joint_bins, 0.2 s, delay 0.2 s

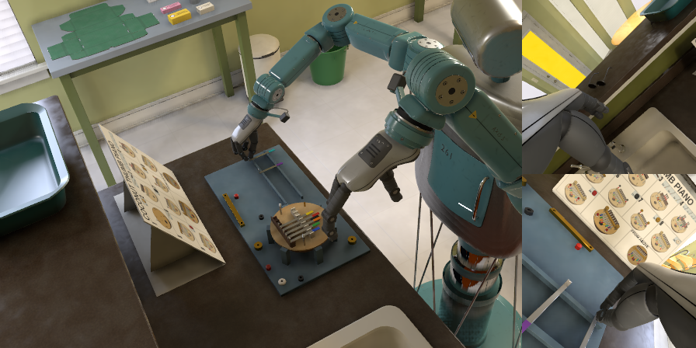R joints 105 84 -120 96 76 -34 20, 478 -499 41, 0 -1 -100, 100 1 0, 0, tips 15 40 125, 16 55 126, 6 43 74. L joints 127 20 -56 45 63 -108 19, 564 240 525, 0 0 -100, -100 0 0, 96, tips 15 12 123, 21 -106 124, 4 -106 125. Torso joints 353. Base. Camera 876 701 1137, -25 -69 -68, -89 44 -13

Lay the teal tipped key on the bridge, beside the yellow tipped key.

132 130 132 131 129 120 126 0 129 134 126 130 123 125 128 128 126 128 128 128 128 128 128 128 255 128 128 128 128 128 128 128 128 128 128 128 128 128
